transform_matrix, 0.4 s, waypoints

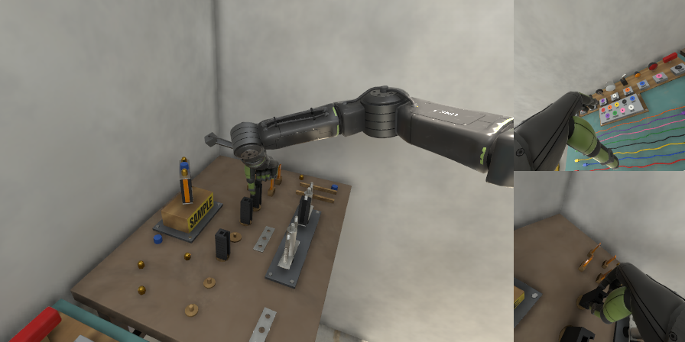R 486 -545 73, 0 0 -100, -24 -97 1, 9, tips 15 29 124, 15 62 125, 7 44 70, -10 40 62, -21 40 56. L 512 320 382, 0 0 -100, -100 0 0, 96, tips 15 12 123, 21 -106 124, 4 -106 125, -13 -107 122, -28 -104 102. Base. Camera 401 137 547, 11 -85 -52, -99 -14 3
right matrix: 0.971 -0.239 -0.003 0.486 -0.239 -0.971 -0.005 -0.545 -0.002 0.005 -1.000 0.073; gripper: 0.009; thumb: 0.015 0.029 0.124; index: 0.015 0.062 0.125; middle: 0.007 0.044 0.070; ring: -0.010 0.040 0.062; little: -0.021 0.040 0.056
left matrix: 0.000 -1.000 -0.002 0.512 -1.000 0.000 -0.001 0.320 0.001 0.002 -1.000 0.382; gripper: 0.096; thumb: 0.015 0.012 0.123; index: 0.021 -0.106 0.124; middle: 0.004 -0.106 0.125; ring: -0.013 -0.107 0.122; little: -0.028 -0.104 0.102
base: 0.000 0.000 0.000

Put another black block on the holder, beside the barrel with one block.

right matrix: 1.000 -0.001 -0.003 0.482 -0.001 -1.000 -0.005 -0.545 -0.003 0.005 -1.000 0.114; gripper: 0.000; thumb: 0.017 0.050 0.117; index: 0.019 0.042 0.118; middle: 0.007 0.044 0.065; ring: -0.010 0.041 0.057; little: -0.021 0.041 0.052
left matrix: 0.000 -1.000 -0.001 0.512 -1.000 0.000 -0.001 0.320 0.001 0.001 -1.000 0.382
